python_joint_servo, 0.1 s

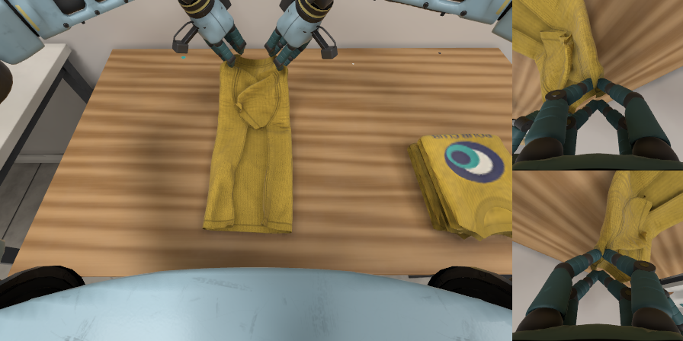R joints 109 28 -107 82 -76 60 98, 596 -54 156, 31 29 -91, -70 71 -1, 0, tips 18 -2 131, 19 14 131, -19 5 132, -19 -4 133. L joints 100 28 -94 78 -82 67 90, 607 56 156, 28 -32 -90, 76 65 1, 0, tips 18 6 132, 19 -10 132, -19 -5 132, -19 5 133. Torso joints 613. Base. Head 0 62. Camera 119 0 494, 47 0 -88, 0 -100 0
right.servo_j([1.904, 0.481, -1.866, 1.437, -1.331, 1.045, 1.709])
right.gripper.move(0.000)
right.move_thumb(0.018, -0.002, 0.131)
right.move_index(0.019, 0.014, 0.131)
right.move_middle(-0.019, 0.005, 0.132)
right.move_ring(-0.019, -0.004, 0.133)
left.servo_j([1.742, 0.488, -1.649, 1.353, -1.431, 1.161, 1.566])
left.gripper.move(0.000)
left.move_thumb(0.018, 0.006, 0.132)
left.move_index(0.019, -0.010, 0.132)
left.move_middle(-0.019, -0.005, 0.132)
left.move_ring(-0.019, 0.005, 0.133)
torso.move(0.613)
base.move(0.000, 0.000, 0.000)
head.move(0.001, 1.082)

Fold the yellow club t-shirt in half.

right.servo_j([1.964, 0.534, -1.856, 1.560, -1.330, 1.075, 1.781])
right.move_thumb(0.018, 0.025, 0.113)
right.move_index(0.019, -0.026, 0.104)
right.move_middle(-0.019, -0.033, 0.100)
right.move_ring(-0.019, 0.037, 0.098)
left.servo_j([1.788, 0.551, -1.635, 1.485, -1.422, 1.200, 1.645])
left.move_thumb(0.018, -0.024, 0.113)
left.move_index(0.019, 0.031, 0.102)
left.move_middle(-0.019, 0.036, 0.100)
left.move_ring(-0.019, -0.036, 0.099)
